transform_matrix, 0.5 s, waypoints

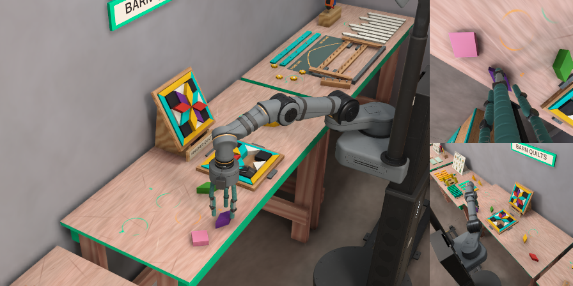R 384 574 54, 0 0 -100, 99 -16 0, 58. Base. Camera -422 1917 1377, 44 -70 -55, -85 -53 0
matrix: 0.158 0.987 -0.004 0.384 0.987 -0.158 0.000 0.574 0.000 -0.004 -1.000 0.054; gripper: 0.058
base: 0.000 0.000 0.000

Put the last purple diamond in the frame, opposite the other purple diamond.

matrix: 0.149 0.989 -0.003 0.384 0.989 -0.149 0.003 0.573 0.002 -0.004 -1.000 0.037; gripper: 0.041
